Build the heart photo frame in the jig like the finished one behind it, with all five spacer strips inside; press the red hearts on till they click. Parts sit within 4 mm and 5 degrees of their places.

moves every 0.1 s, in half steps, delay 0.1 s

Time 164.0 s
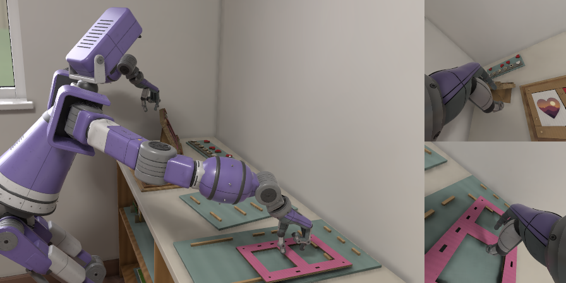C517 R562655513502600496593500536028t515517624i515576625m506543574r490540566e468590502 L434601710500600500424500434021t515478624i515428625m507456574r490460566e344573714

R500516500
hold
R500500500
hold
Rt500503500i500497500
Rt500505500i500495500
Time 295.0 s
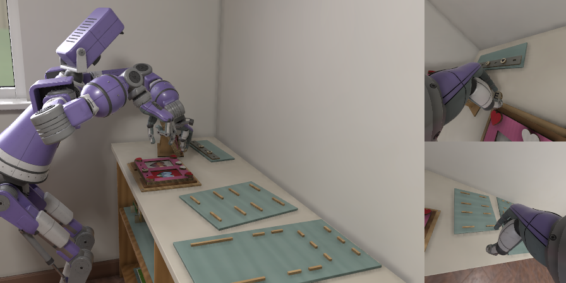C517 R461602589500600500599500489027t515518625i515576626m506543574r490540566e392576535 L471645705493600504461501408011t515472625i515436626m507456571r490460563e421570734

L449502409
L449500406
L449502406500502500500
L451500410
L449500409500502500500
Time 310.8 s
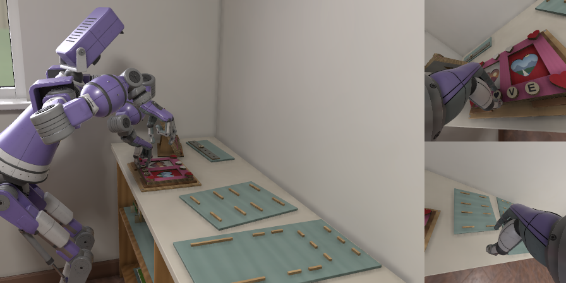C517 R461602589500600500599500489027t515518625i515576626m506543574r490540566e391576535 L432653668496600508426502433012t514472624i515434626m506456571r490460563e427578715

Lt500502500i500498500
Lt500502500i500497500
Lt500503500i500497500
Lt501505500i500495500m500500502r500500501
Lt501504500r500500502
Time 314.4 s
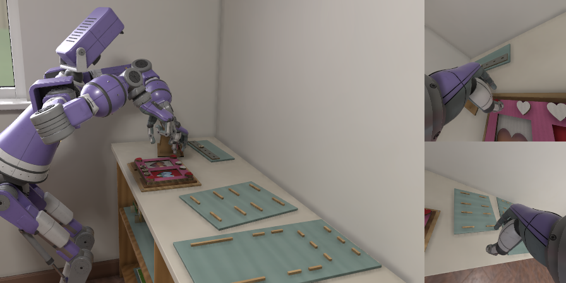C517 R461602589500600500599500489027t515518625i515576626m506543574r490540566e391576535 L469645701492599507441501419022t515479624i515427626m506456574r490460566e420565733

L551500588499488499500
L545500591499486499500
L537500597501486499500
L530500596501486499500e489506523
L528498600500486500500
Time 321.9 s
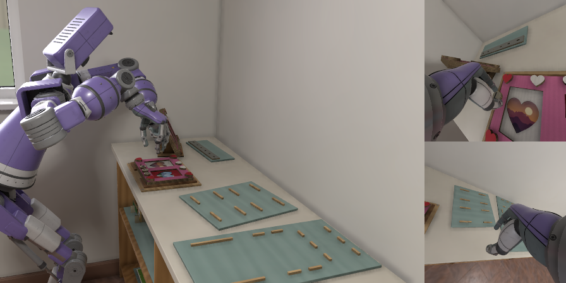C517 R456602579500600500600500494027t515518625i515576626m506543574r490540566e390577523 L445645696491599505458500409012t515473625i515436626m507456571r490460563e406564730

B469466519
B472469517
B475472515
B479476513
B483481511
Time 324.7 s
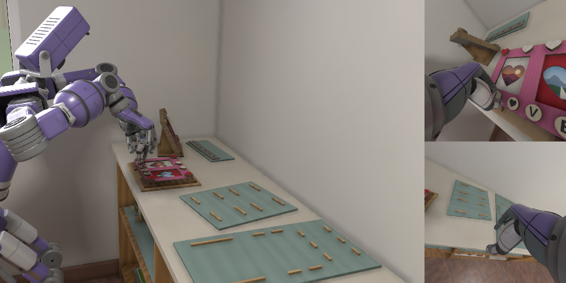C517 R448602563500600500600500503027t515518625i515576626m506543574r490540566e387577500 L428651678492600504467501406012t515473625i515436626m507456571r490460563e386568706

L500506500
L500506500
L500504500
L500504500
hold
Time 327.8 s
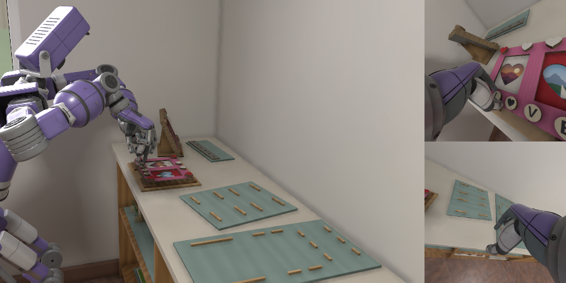C517 R448602563500600500600500503027t515518625i515576626m506543574r490540566e387577500 L428653678492600504467501406018t515477625i515432626m507456571r490460563e387569706

Lt501502500i500499500m500500502
Lt500498500i499502500m500500502
L500490500t500496500i500502500
L500474500
L500464500e496474501
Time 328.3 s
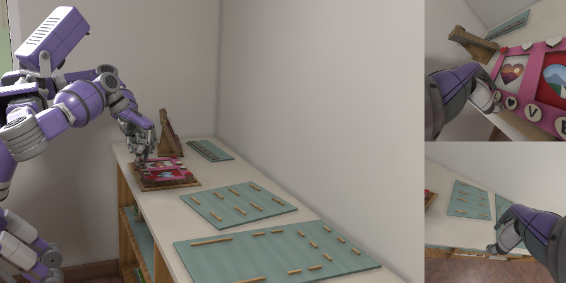C517 R448602563500600500600500503027t515518625i515576626m506543574r490540566e387577500 L428653678491600504467501406024t515481624i515427625m507456574r490460566e387569706

L500464500
L500472500
hold
hold
hold
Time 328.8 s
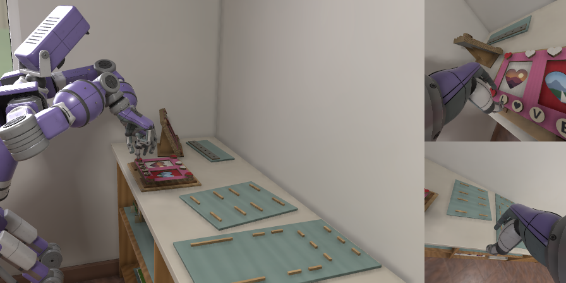C517 R448602563500600500600500503027t515518625i515576626m506543574r490540566e387576500 L428645678492600504467501406023t515479624i515427625m507456574r490460566e385564707

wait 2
Lt515492501i500489501m499500505r500500502
Lt539475494i502467497m498490532r500501516
Lt549455478i503446484m497447551r497475547
Lt535442462i509448475m498403527r493424546
Lt502440456i509469480m500405492r493403515
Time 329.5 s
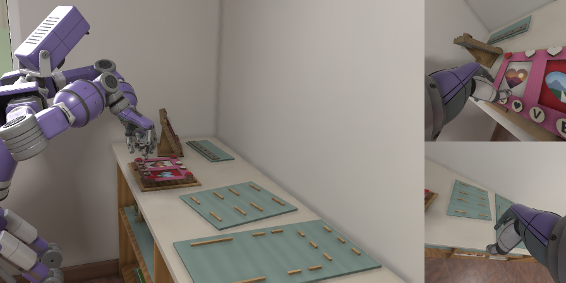C517 R448602563500600500600500503027t515518625i515576626m506543574r490540566e387576500 L428645678491600504467501406023t555456618i517392622m504443611r489459589e385564707

Lt488462471i507486488m501445476r496424482
Lt488484488i503494494m501488490r500474486
Lt498501501i498506506m500505504r500495496
Lt497513509i491537525m499542520r501519512
Lt489527513i490570528m500587503r504569512
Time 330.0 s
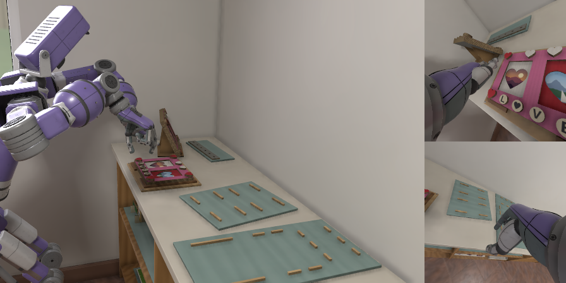C517 R448602563500600500600500503027t515518625i515576626m506543574r490540566e387576500 L428645678492600504467501406027t560399575i525361601m504353608r483362604e385564707

Lt477538508i495578514m502592466r506593477
Lt468543498i500551501m503556450r506569451
Lt477529495r503527457
Lt487516495i500504499
Li500501500m500500497r500501493
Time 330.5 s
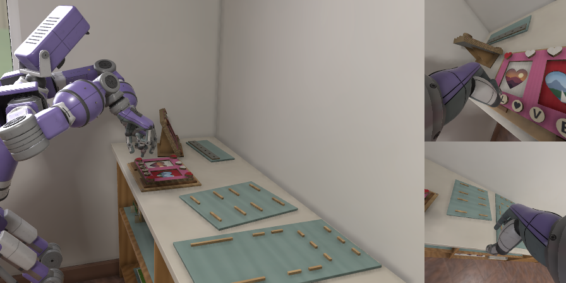C517 R448602563500600500600500503027t515518625i515576626m506543574r490540566e387576500 L428645678492600504467501406000t530449585i517451625m506456578r490460573e385564707

L500500500502500499500t498501497r500499496
L497500505503504495500t498501499i500503499m500500499r500499497
L492500512507508492500t499501499
L489500519508512488500t499501498i500501500
L488500520512516486500t499500498
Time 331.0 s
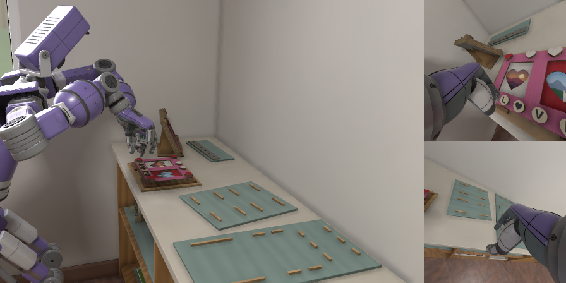C517 R448602563500600500600500503027t515518625i515576626m506543574r490540566e387576500 L428645680495600507464505407000t522455582i517452625m506456574r490460566e384564708

L486500521512520483500
L485502522514522482500
L483502521514522482500
L486502518510518484500e480520529
L490502516508516484500e475532535
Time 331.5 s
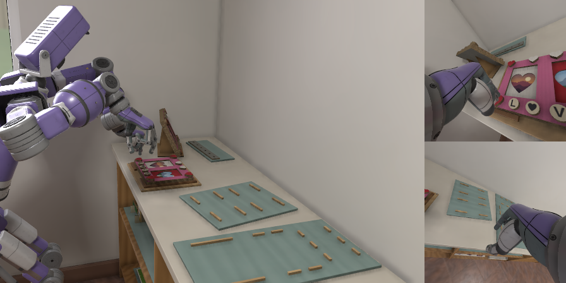C517 R448602563500600500600500503027t515518625i515576626m506543574r490540566e387576500 L425646686513598517450522416000t521456580i517453624m506456574r490460566e380563713

L490502516506514485500e475530533
L490502516505510491500e475524527
L494500512504506492500e482516519
L497500505503504495500e487518516
L497502502
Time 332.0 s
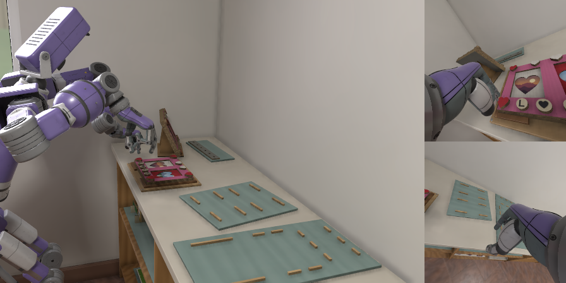C517 R448601563500600500600500503027t515518625i515576626m506543574r490540566e387577500 L423646690526594520444532424000t521456580i517453624m506456574r490460566e374570721

L498502501
hold
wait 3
L502508499
L500514497
L499518498
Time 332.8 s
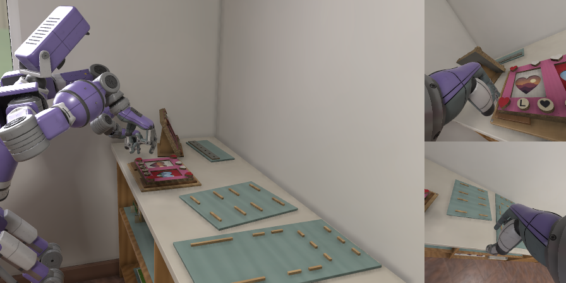C517 R448602563500600500600500503027t515518625i515576626m506543574r490540566e387577500 L422646690527594521443533424000t521456580i517453624m506456574r490460566e373572722

L500520500
L500520500
L500518500
L500518500
L500520500e497524505
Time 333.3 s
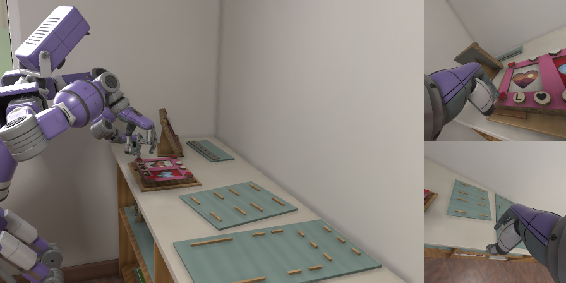C517 R448602563500600500600500503027t515518625i515576626m506543574r490540566e387577500 L422651690527594521443533424000t521456580i517453624m506456574r490460566e375576721

L500524500e493530508
L498528501i500499500e495530504
L500528500
L501528502i500498501
hold
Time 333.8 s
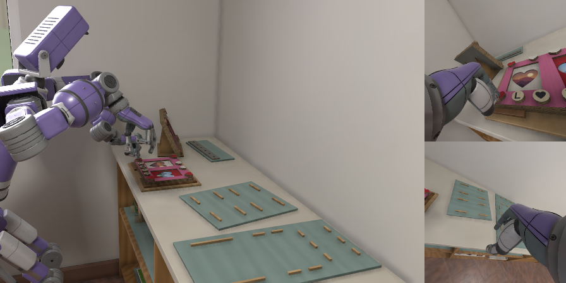C517 R448601563500600500600500503027t515518625i515576626m506543574r490540566e387577500 L422652690529593522444535425000t521456580i517453624m506456574r490460566e374580722

hold
L501506502
L505482503
L524462511
L542454518i500501500e491462507
L563470524e498470501
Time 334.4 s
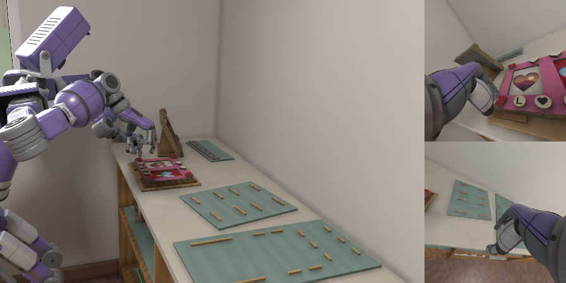C517 R448602563500600500600500503027t515518625i515576626m506543574r490540566e387577500 L425648691527594521443533425000t521456580i517451625m506456574r490460566e372577723

L580490531e506484495
L586500534e511496491
L583500534e514498489
L576500532e516502488
L568500528e518502484
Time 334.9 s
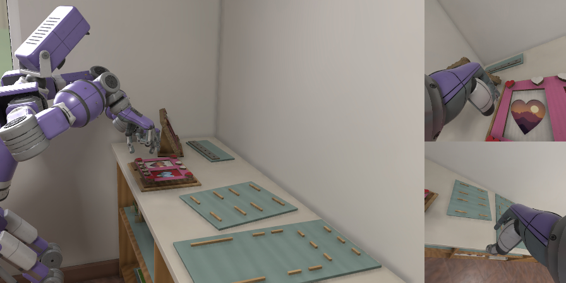C517 R448602563500600500600500503027t515518625i515576626m506543574r490540566e387577500 L445645699527594521443533424000t521456580i517452625m506456574r490460566e374573721

L559506522
L544514516
L526526510
L511526504
L501526502
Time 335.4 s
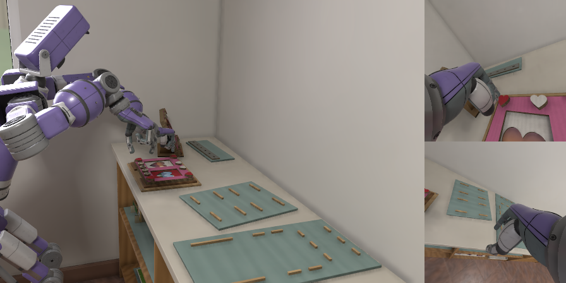C517 R448602563500600500600500503027t515518625i515576626m506543574r490540566e387576500 L459648704527594521443533424000t521456580i517452625m506456574r490460566e379576717

L500522500
L500520500
L500518500
L499524498e505508496
L499530498e506508495
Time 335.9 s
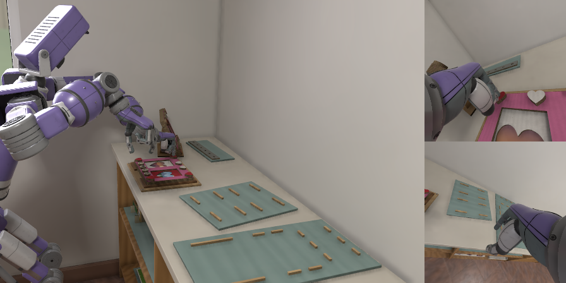C517 R448601563500600500600500503027t515518625i515576626m506543574r490540566e387576500 L459652704528594521444534425000t521456580i517452625m506456574r490460566e379580716

hold
L498530501i500501500
hold
hold
hold
L498502501
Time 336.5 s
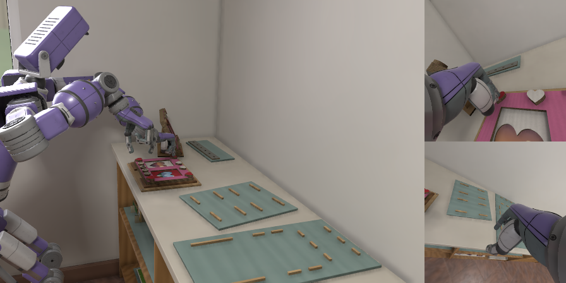C517 R448601563500600500600500503027t515518625i515576626m506543574r490540566e387577500 L459652704529593522444535425000t521456580i517452624m506456574r490460566e380579716

L500478497498502504500
L508460484498510501500
L514454466499520498500e496464501
L518472452500528500500e502476496
L523490446500532500500e507488492
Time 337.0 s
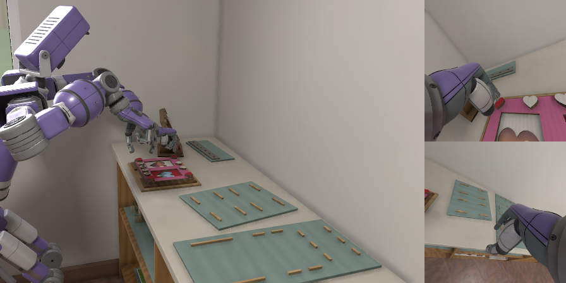C517 R448601563500600500600500503027t515518625i515576626m506543574r490540566e387576500 L461645699530594518436534431000t521456580i517453624m506456574r490460566e379575717

L524502443498534501500
L524498443500534500500
L522502441500534500500
L524500443500534500500e510500490
L525500445500536500500e510498490
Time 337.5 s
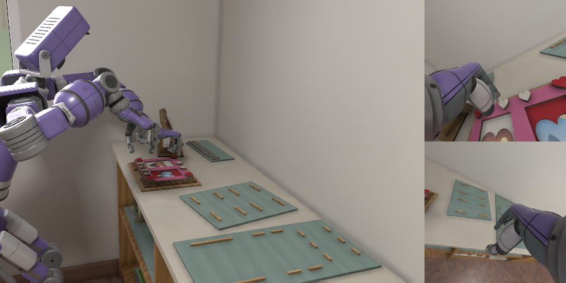C517 R448601563500600500600500503027t515518625i515576626m506543574r490540566e387577500 L468645683533594508417533454000t521456580i517453624m506456574r490460566e381574714

L525500445499534498500e512496486
L524498443499534498500
L524500443500534500500
L523502446498532501500
L525500445498534501500
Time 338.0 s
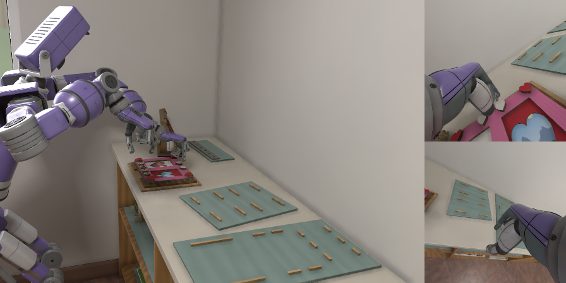C517 R448602563500600500600500503027t515518625i515576626m506543574r490540566e387577500 L474645667534594497407533483000t521456580i517453624m506456574r490460566e384573710

L522500450500532500500e517496476
L520500454499528498500
L517504461499522498500
L515514468500520500500
L509524480500512500500
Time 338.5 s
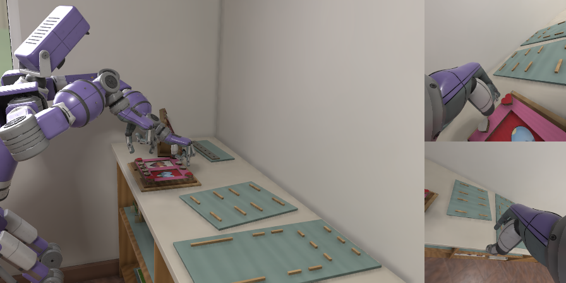C517 R448602563500600500600500503027t515518625i515576626m506543574r490540566e387576500 L480645654532594488406533508000t521456580i517453624m506456574r490460566e389574704

L504530492
L500526497500502500500
L500522500
L500518500
L500518500
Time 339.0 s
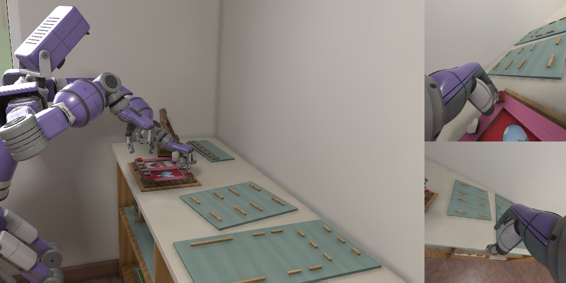C517 R448601563500600500600500503027t515518625i515576626m506543574r490540566e387576500 L481652652531594487406533512000t521456580i517453624m506456574r490460566e390579702

L498524501
L498530501i500498501
hold
hold
L499530498
Li499498501
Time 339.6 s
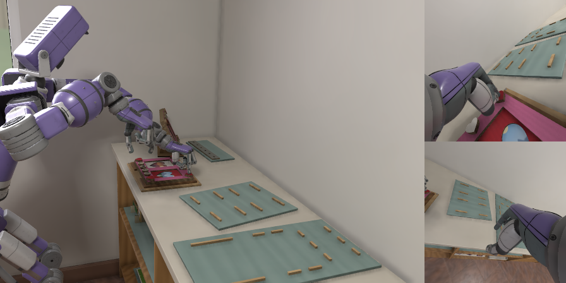C517 R448601563500600500600500503027t515518625i515576626m506543574r490540566e387576500 L481652652533593486407534512000t521456580i518453624m506456574r490460566e390582703

Li499497501
hold
L500524500
L500506500e503486495
L496482498i499497501e502470499
L480462491e492460512
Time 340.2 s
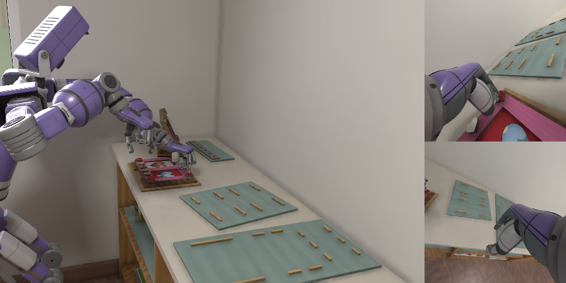C517 R448602563500600500600500503027t515518625i515576626m506543574r490540566e387577500 L480652652532594486407534512000t521456580i517452625m506456574r490460566e390580702

L458452482i500499500e483460524
L433470474i500502500e480476529
L418490468e478492530
L417500466e481500525
L417502466e485502520
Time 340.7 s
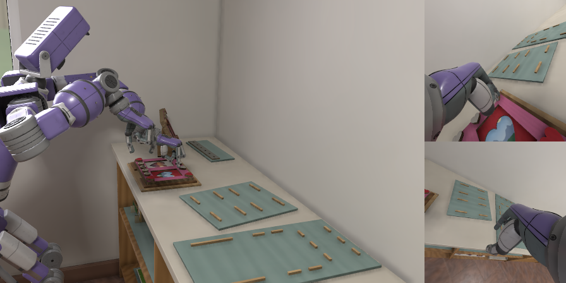C517 R448601563500600500600500503027t515518625i515576626m506543574r490540566e387577500 L467644647532594487406533512000t521456580i517452625m506456574r490460566e386574708

L425500470e490504513
L432502472e493508508
L446508477e497510505
L455514482e500514500
L471526490e502522499
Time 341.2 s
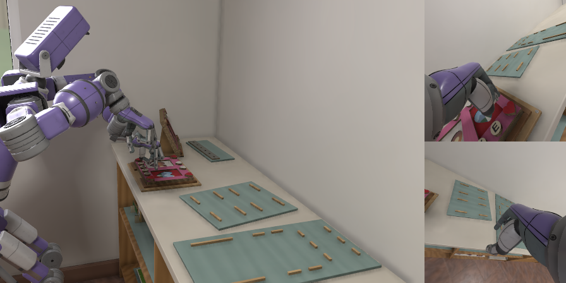C517 R448601563500600500600500503027t515518625i515576626m506543574r490540566e387577500 L448645639532594487406533512000t521456580i517453624m506456574r490460566e383575712

L488530494e502526499
L498528497e503520498
L500522500e503514495
L500518500e500514500
L500518500e502514496
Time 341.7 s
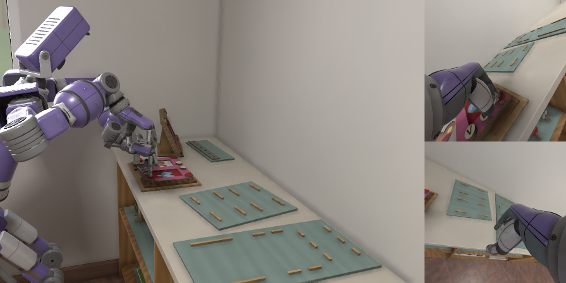C517 R448602563500600500600500503027t515518625i515576626m506543574r490540566e387577500 L444651638531594487406533512000t521456580i517453624m506456574r490460566e384581711

L500524500e502516496
L500528500e502518496
L497528500500500503500e502518496
Li500497501e503514495
hold
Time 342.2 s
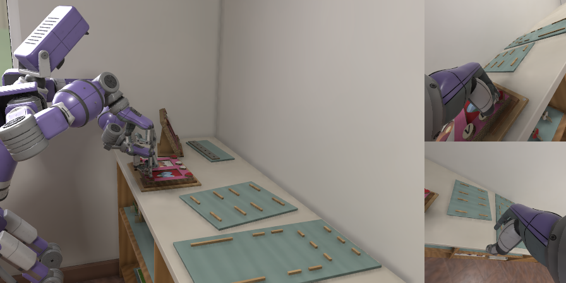C517 R448601563500600500600500503027t515518625i515576626m506543574r490540566e387577500 L444652638533593486407535512000t521456580i517453624m506456574r490460566e384582711

L500528500i499497501
hold
Li499496501
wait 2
Li499497501
hold
Li499496501
Li499495502
hold
Li499494502
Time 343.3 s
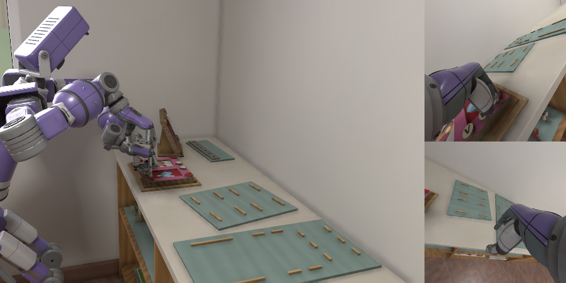C517 R448601563500600500600500503027t515518625i515576626m506543574r490540566e387577500 L444652638533593486407535512000t521456580i517454624m506456574r490460566e384582711

Li499495501
Li499496501
Li500497501
Li499496501
Li499497501
Li499496501
